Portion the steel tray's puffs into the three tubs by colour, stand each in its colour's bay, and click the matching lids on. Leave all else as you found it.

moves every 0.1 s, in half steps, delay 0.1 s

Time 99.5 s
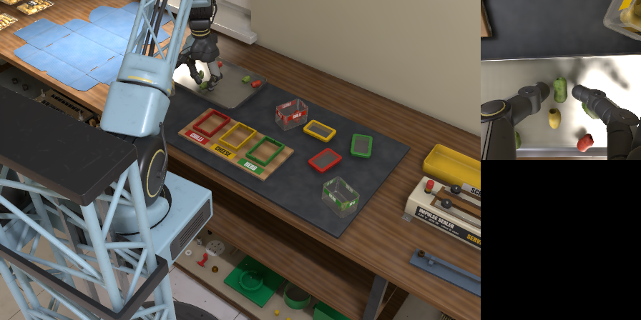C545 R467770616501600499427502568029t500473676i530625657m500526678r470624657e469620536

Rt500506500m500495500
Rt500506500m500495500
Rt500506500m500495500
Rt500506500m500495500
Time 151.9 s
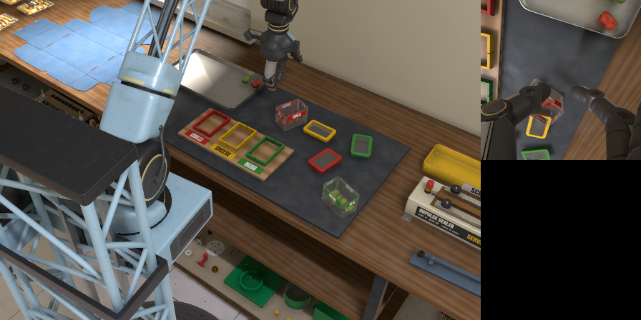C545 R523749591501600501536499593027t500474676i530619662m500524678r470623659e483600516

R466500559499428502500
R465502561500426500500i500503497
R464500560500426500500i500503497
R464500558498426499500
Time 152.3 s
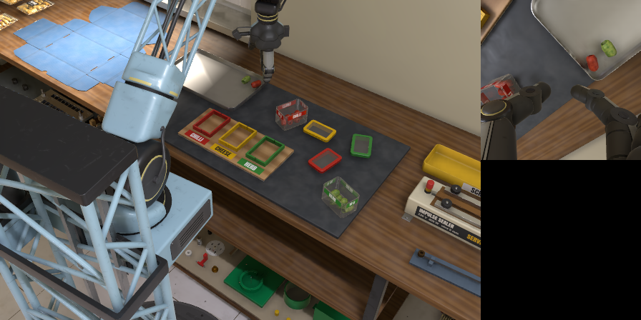C545 R515749603500600500483500599027t500474676i530623659m500524678r470622659e486606519

R466500559500428500500
R464504558500430500500
R464508558500432500500
R466518555500434500500
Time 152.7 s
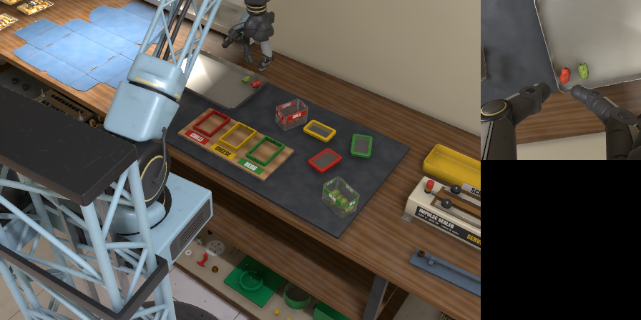C545 R508750615501600499436501577027t500474676i530625657m500524678r470622659e488612524

R471528546500438500500
R479534534500442500500
R487536520500448500500
R493530510501458498500
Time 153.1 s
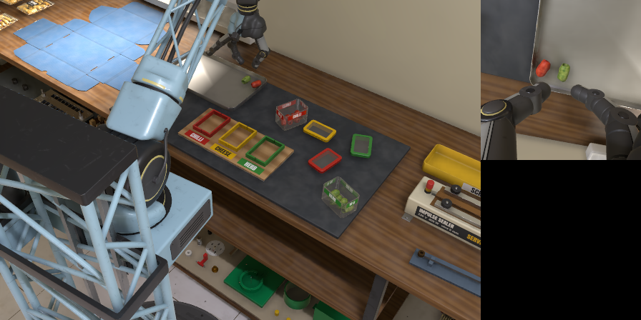C545 R503756624501600499409502541027t500474676i530625657m500524678r470622659e490622529

R498522504503472499500
R499512502502484501500
hold
R501500498
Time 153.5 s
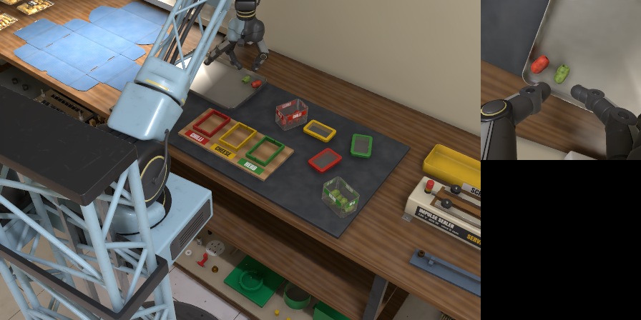C545 R502760625502600499403502523027t500474676i530625657m500524678r470622659e492626531

hold
hold
R499516497
R497534494
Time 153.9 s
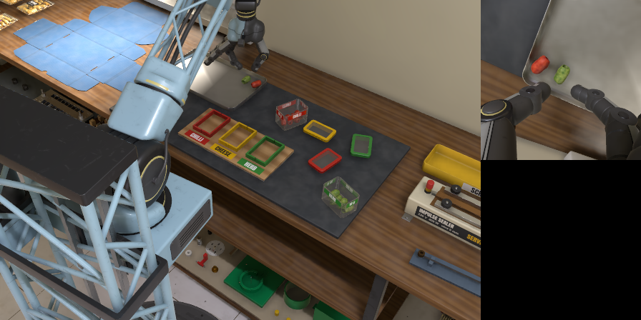C545 R502760625502600500403502524027t500474676i530625657m500524678r470622659e492625530

R497548494
R497548496
R501536498
R500520500
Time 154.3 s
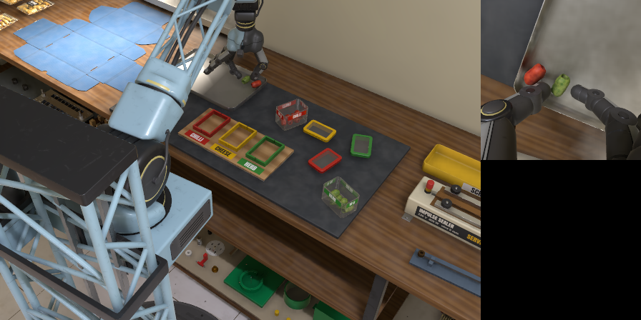C545 R501769624502600499403502524027t500474676i530625657m500524678r470622659e492630533

R500508500
hold
hold
Rt500499500m500501501
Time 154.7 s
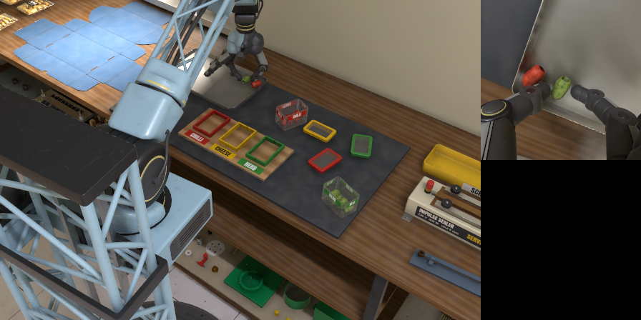C545 R502770624502600500403502524027t500474676i530625657m500524678r470622659e493631533

hold
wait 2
R500504500t500502500m500500501r500502498
Rt500505500m500496501
hold
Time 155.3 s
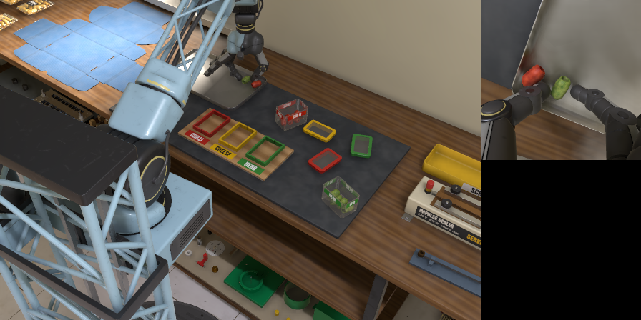C545 R502770624502600500403502524027t500473676i530625657m500524678r470622659e493631533

R501504498t500505500m500495500
Rt500505500m500495500
Rt500505500m500495500
Rt500501500m500499500
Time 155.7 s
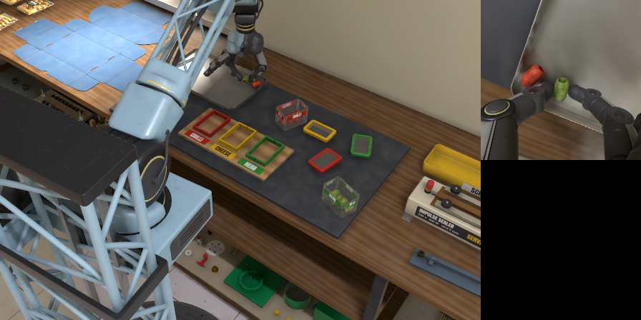C545 R501770624501600500403501524018t500479676i530625657m500520678r470621660e493631533

Rt500501499i500497503m500498499r500502498
R501504498i500495505r500500499
R501498498i500494505r500499500
R501490498t500502499i500497502m500497499
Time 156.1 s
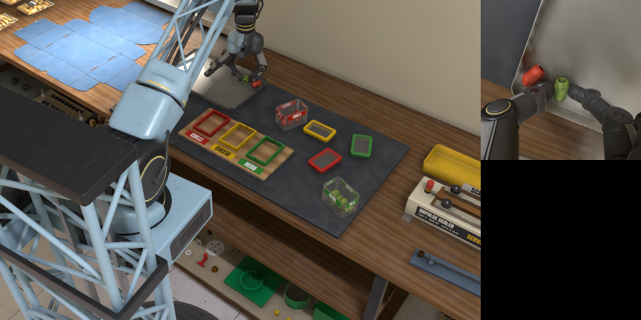C545 R502770624502600500403501524017t500479676i530623658m500520678r470620661e493631533

R500470500
R501448498
R506426489500506500500
R513416471500510500500
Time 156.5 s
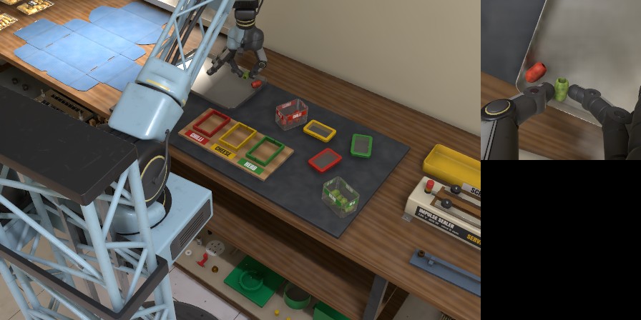C545 R502766624502600500403502524017t500480675i530615665m500519678r470615665e492627531

R528428438500512500500
R544450405500514500500
R552474385499516502500
R553490379499516502500
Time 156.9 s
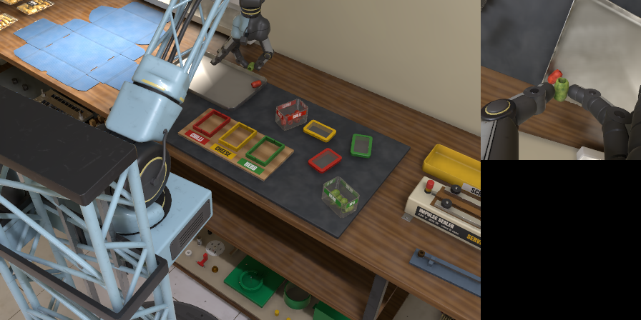C545 R506751615502600500405502530017t500480675i530615665m500519678r470615665e494612520

R554500377499516502500
R554500377499518502500
R554498377499518502500
R553500379499518502500
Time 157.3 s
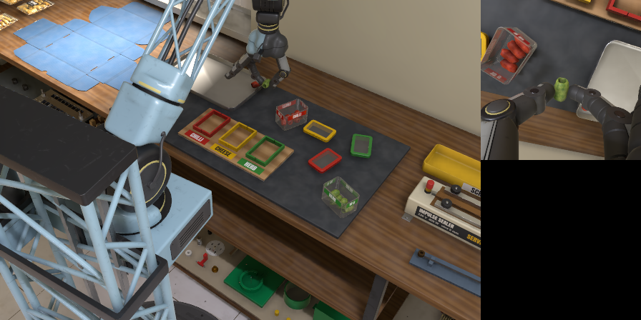C545 R519749587501600501410501543017t500480675i530615665m500519678r470615665e499600506

R553500379499520502500
R555500380499520502500
R556498378499520502500
R554500377499520502500
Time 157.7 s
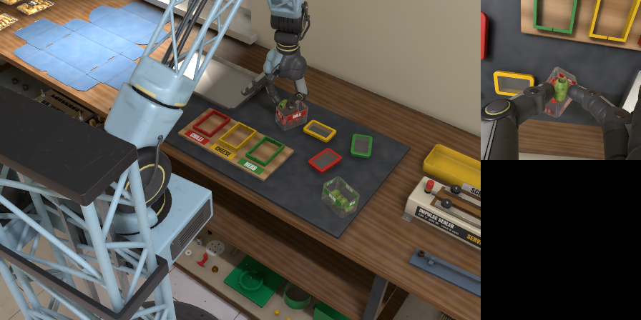C545 R530749561501600501417500555017t500480675i530615665m500519678r470615665e503592491

R553500379499520502500
R553500379499518502500
R555500380499518502500
R554500377499518502500
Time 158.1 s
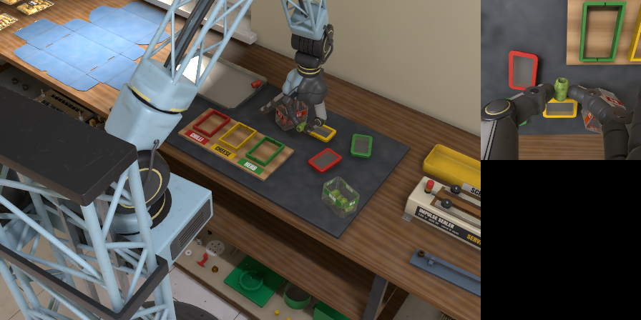C545 R542749536499600501425499566017t500480675i530615665m500519678r470615665e507587477

R554498377500518500500
R553500379500518500500e510488442
R550504389500516500500e513494450
R545508404498514499500e517500455
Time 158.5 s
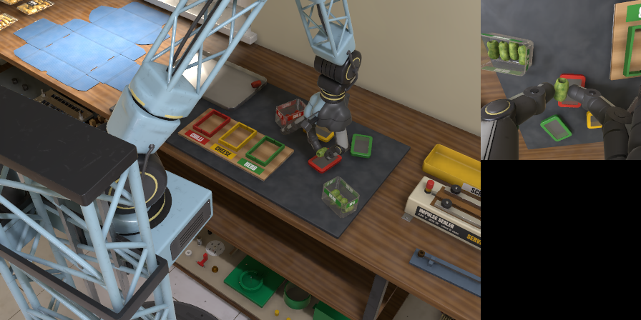C545 R552749513499600502434498575017t500480675i530615665m500519678r470615665e511584463

R534518423497514501500e522508467
R523526444499512502500e524514481
R514528469500508500500
R506522485
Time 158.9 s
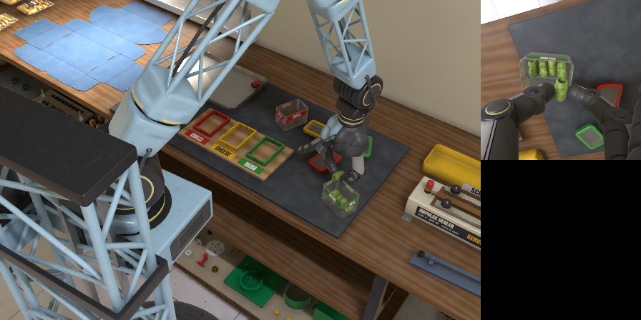C545 R561753494498600502443497582017t500480675i530615665m500519678r470615665e515585455

R500512496
hold
hold
hold
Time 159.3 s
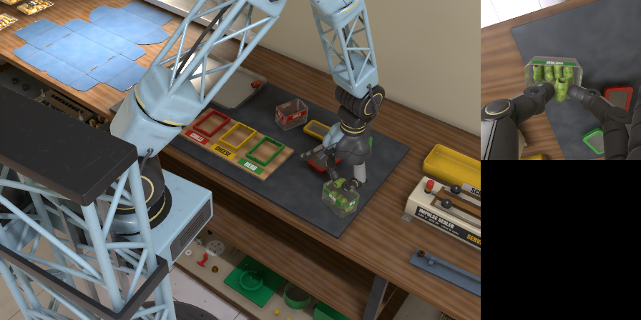C545 R562756492499600502444498583017t500480675i530615665m500519678r470615665e517586456

hold
R500500500500502500500t500501500i500503498m500498500r500503498
Rt500499500i500501500m500499500r500501500
R500500500500500500500m500501500
Rt500499500
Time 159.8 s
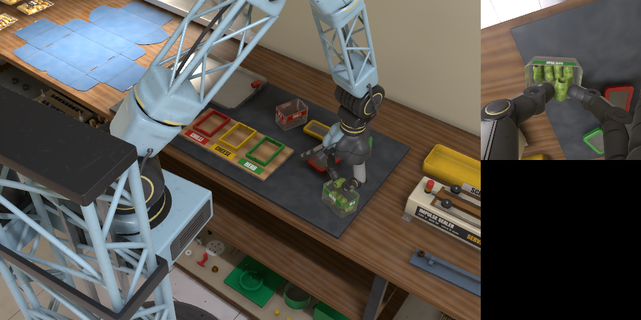C545 R562756492499600502445498583017t500480676i530615665m500520678r470615665e517586456

Rt500499500i500498501m500502500r500498501
Rt500498500i500497503m500502500r500497503
Rt500495500i500501500m500504500r500501500
Rt500495500i500507495r500507495
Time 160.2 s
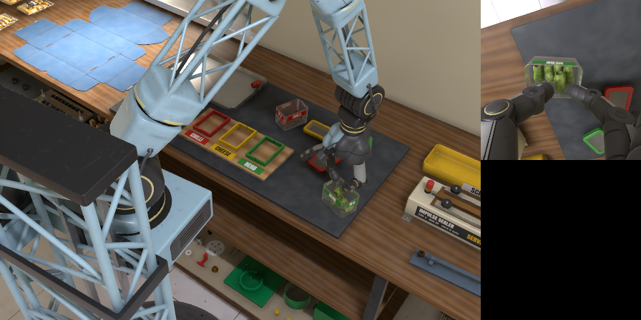C545 R562756492499600502444498583020t500478676i530614666m500521678r470614666e517586456

Ri500509493m500503500r500509493
Ri500506495r500506495
R497490505t500498500i500505495m500502500r500505495
R494474515i500504496r500504496
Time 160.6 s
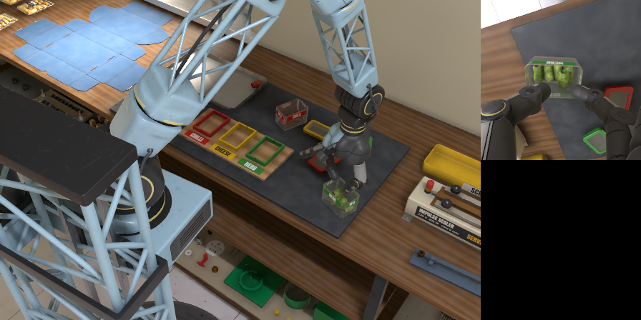C545 R562756492499600502444498583028t500473676i530620661m500525678r470620661e517586456

R486466535i500504496r500504496
R474472561
R464484589498502499500
R456492608
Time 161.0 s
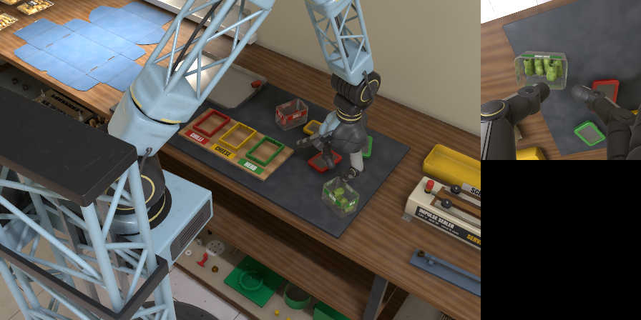C545 R559750499499600502444498583031t500472676i530620661m500526678r470620661e512583458

R450498619
R450500623500502500500
R449500622
R449500622500502500500
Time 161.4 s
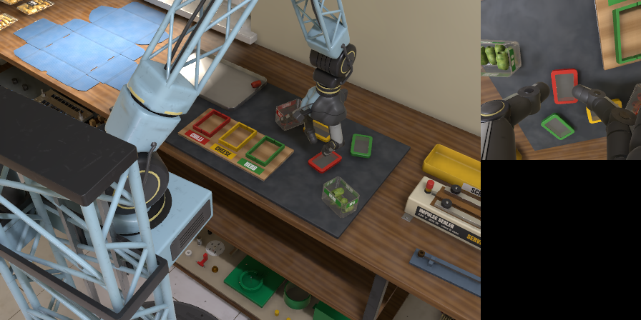C545 R549749522499600501446499584031t500472676i530621661m500526678r470620661e507585473

R449500620500502500500
R451500621500502500500
R450500623500502500500
R449502622498502499500
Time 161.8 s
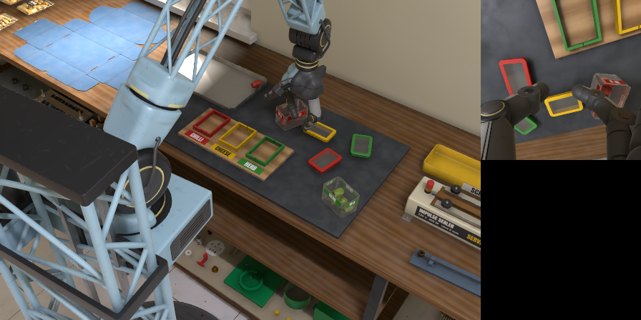C545 R538749548499600500447500585031t500472676i530621661m500526678r470621661e502589487

R449500620499504497500
R449500620
R449500620
R450500623500502500500
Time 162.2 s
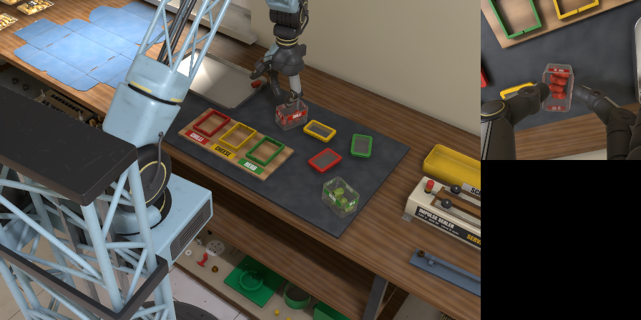C545 R527749573500600499449501586031t500472676i530621661m500526678r470621661e495596502

R450500623
R449500620500502500500
R452504615501502498500
R455512610501502498500
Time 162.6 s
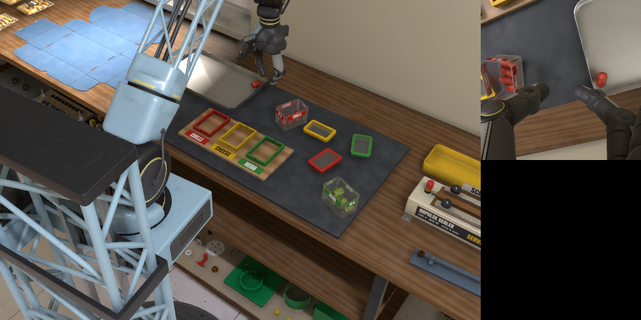C545 R516749599500600498450502587031t500472676i530621661m500526678r470621661e490605517

R461526590
R473540563
R486544535503502499500
R497538514
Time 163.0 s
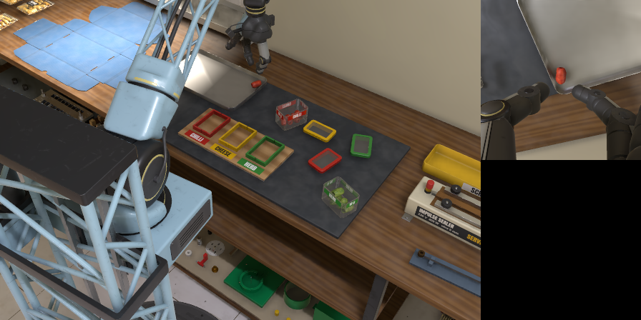C545 R508754618501600497451503587031t500472676i530621661m500526678r470621661e485618529

R498524504
R501510498500500500500
hold
hold
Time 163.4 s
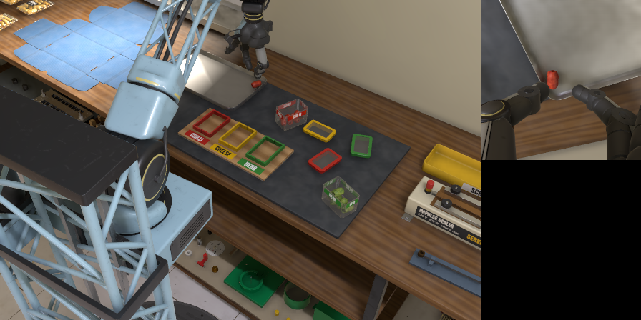C545 R507760620501600498452502588031t500472676i530621661m500526678r470621661e485622532

hold
R503508499500496500500
R504518497500494500500
R505528498500492500500
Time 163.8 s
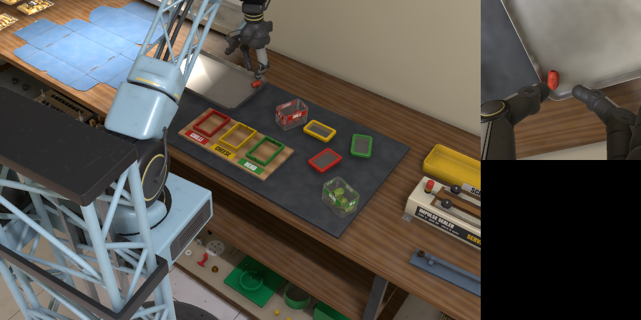C545 R508761620501600498451503587031t500472676i530621661m500526678r470621661e485622532

R504528497502494501500
R504522497
R501514498
R498506504
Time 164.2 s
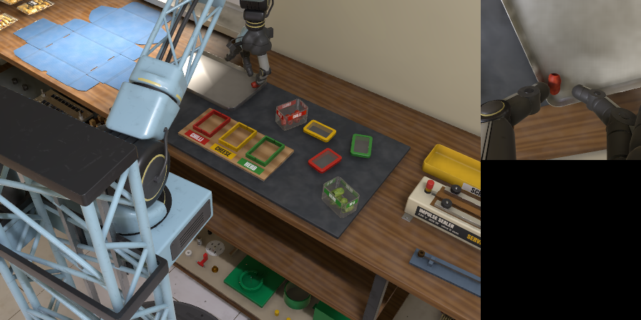C545 R509766620501600498448502585031t500472676i530621661m500526678r470621661e487625533

R495502509
R495504509
R495510509
R494510508
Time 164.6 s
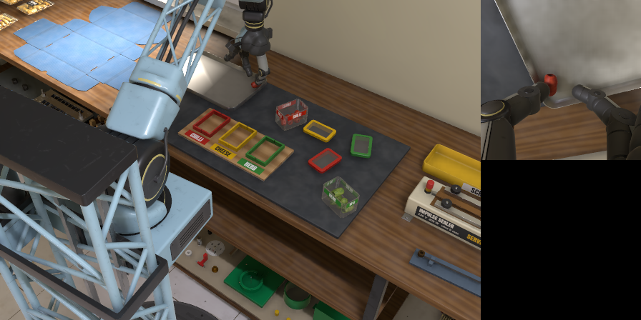C545 R508767621501600498448502585031t500472676i530621661m500526678r470621661e487627534

R493510510
R492508511
R491506513
R492500514
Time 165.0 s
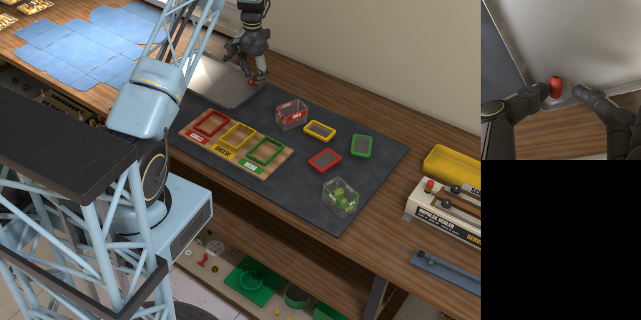C545 R506769623501600498448502585031t500472676i530621661m500526678r470621661e486629535

R492498514
R494494511
R495486504
R499476502
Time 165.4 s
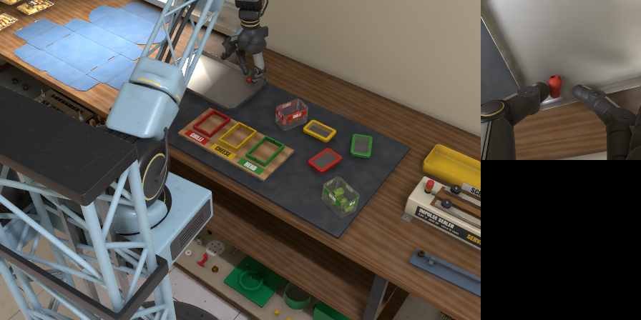C545 R505768626501600498448502585031t500472676i530621661m500526678r470621661e485630536

R501470498
R507466490
R511466479
R514478478
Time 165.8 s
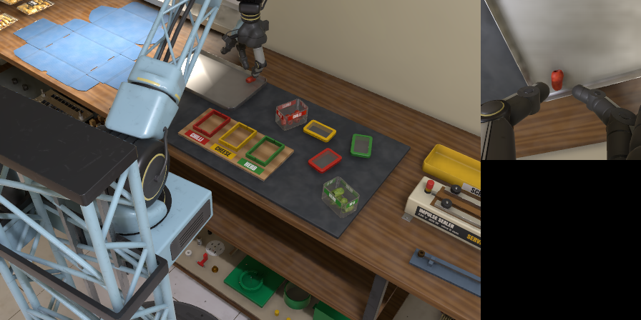C545 R505762625501600499448502585031t500472676i530621661m500526678r470621661e484626534

R511490483
R506500489
hold
hold
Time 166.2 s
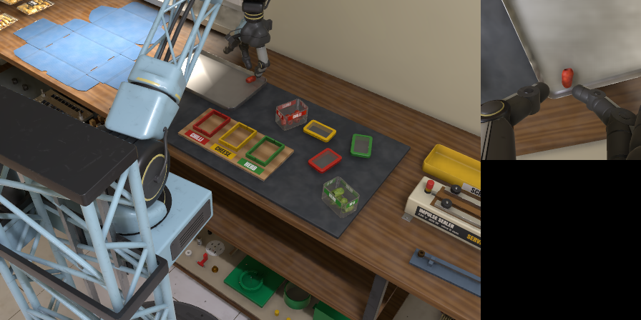C545 R507760621501600498448502585031t500472676i530621661m500526678r470621661e486623532

hold
R494516508
R491532513
R491548513498498499500
R494548506
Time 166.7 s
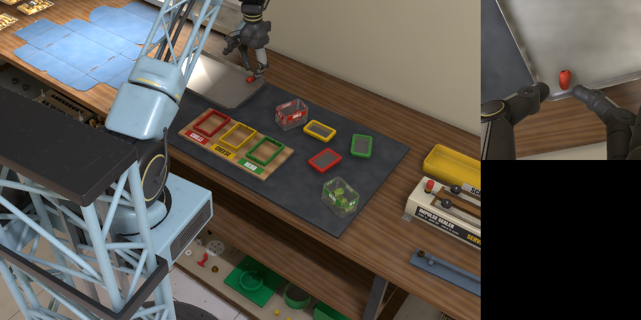C545 R507761622501600499448502585031t500472676i530621661m500526678r470621661e485625533

R499536502
R500522500
R501508498
R501506498
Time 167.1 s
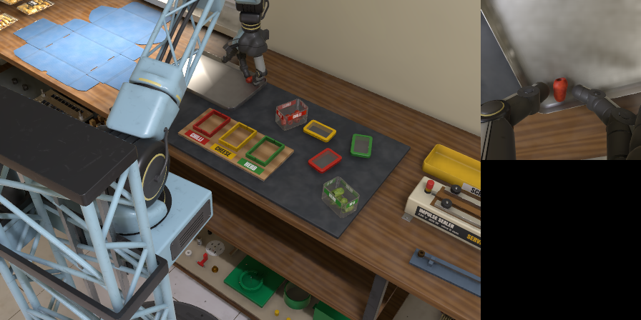C545 R506770624501600498447502585030t500472676i530621661m500525678r470621661e485631536

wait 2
Rt500501500i500504496m500500501r500504496
Rt500505500m500497501
hold
Rm500497501
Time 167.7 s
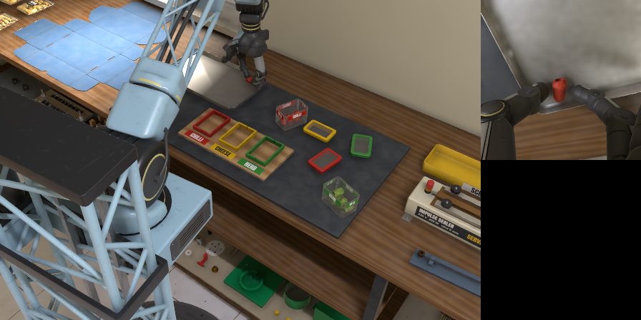C545 R505770624501600498447502585029t500473676i530620661m500525677r470620661e485631536

Rt500504500m500496500
Rt500504500m500496500
Rt500504500m500496500
Rt500504500m500496500
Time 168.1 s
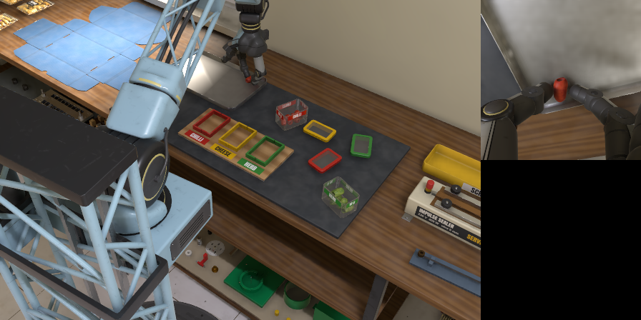C545 R505770624501600499447502585021t500478676i530620661m500522678r470620661e485631536

Rt500504500m500496500
Rt500501500m500499500
R502504496i500503497m500498500r500503497
R502500496t500501499i500502498m500497499r500502498
R502494496i500501499r500501499
R501476498
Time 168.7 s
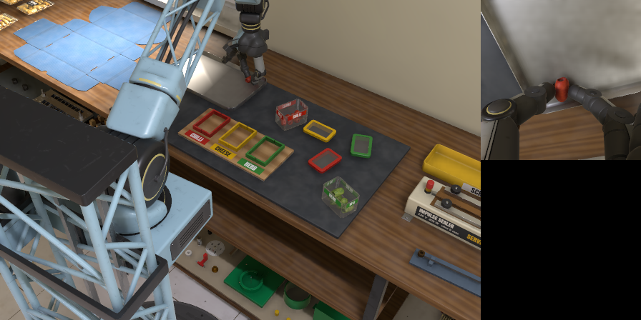C545 R506770624501600498447502585017t500480676i530619662m500520678r470619662e485631536

R501456498500504500500
R503436495502518501500t500502500
R509426487502534501500
R525426466500548500500
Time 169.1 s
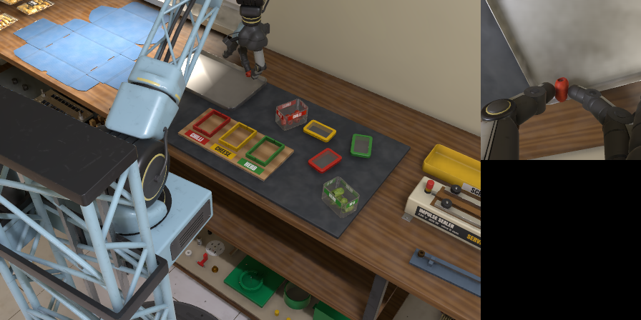C545 R506762623501600498452502587016t500480676i530617664m500520678r470617664e485625534

R539438439500556500500
R552462419500560500500
R558482408502564501500
R561496408502568501500
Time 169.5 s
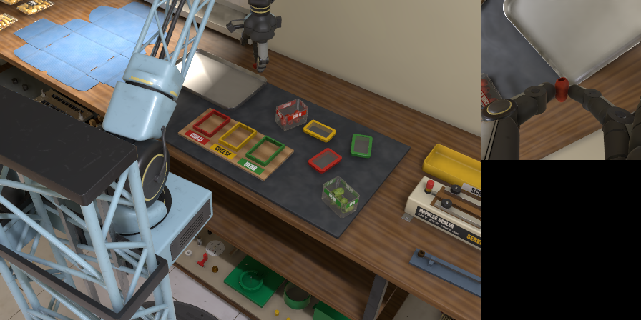C545 R513750612501600499488501599016t500481676i530617664m500520678r470617664e483612525

R561498406500568500500
R561500406500568500500e497466471
R558502408500568500500
R554504416501566498500
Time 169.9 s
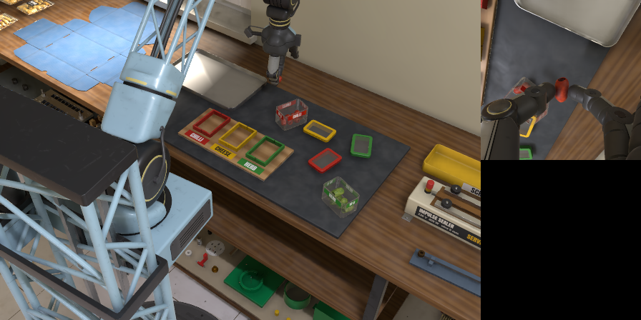C545 R526749593500600501537499593016t500481676i530617664m500520678r470617664e485603517

R549510424501562498500
R537520443501556498500
R526526460498550499500
R512526477498538499500
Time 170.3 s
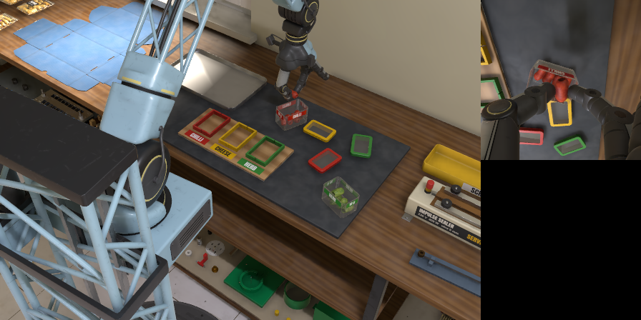C545 R537752577501600502575498566016t500481676i530617664m500520678r470617664e485600514

R505520491498524499500
R501510498501512498500
hold
hold
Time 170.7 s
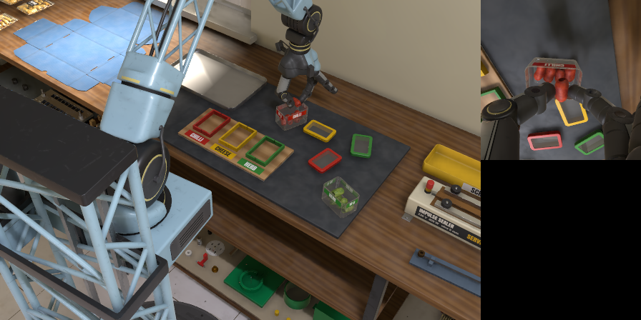C545 R538756574502600501586498550016t500481676i530617664m500520678r470617664e484602516

hold
Ri500502498m500498500r500502498
Rt500501500i500501499m500499500r500501499
Rt500499500i500501500m500501500r500501500
